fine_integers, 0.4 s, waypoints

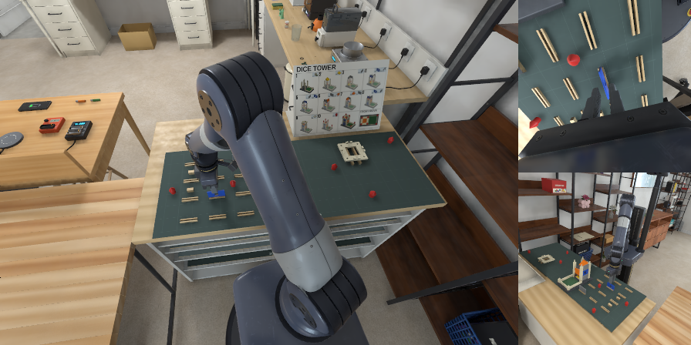R 472 190 78, -1 0 -100, -99 10 1, 18. Base. Camera 13 137 747, 58 -14 -80, -23 -97 0
47193,19022,7787,20985,-23277,-45,1780,0,0,0

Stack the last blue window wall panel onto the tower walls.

47203,18982,5567,21009,-23304,69,1780,3,17,4
